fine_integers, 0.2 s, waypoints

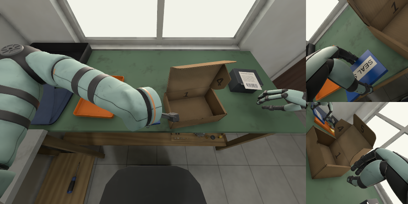R 389 -389 921, 27 33 -91, 58 70 42, 13, tips 13 27 104, 18 52 106, 3 52 105. L 363 22 877, -17 -2 -99, -98 -14 17, 66, tips 13 -2 105, 18 -81 107, 3 -80 105. Base. Head 0 45. Camera 191 -2 1261, 52 0 -85, 0 -100 0
38870,-38866,92122,9910,27611,6131,1276,1289,2654,10441,1807,5182,10566,305,5198,10511,36269,2223,87733,22714,-19732,-1694,6594,1261,-226,10464,1756,-8148,10658,300,-8011,10529,0,0,0,4,7876

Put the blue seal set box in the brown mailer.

38845,-38860,92116,9902,27602,6146,1274,1293,2646,10443,1809,5177,10567,308,5181,10504,35285,-2600,88314,22636,-19341,-1998,5143,1258,-1056,10502,1754,-7967,10726,318,-7374,10518,4,-15,0,9,7879
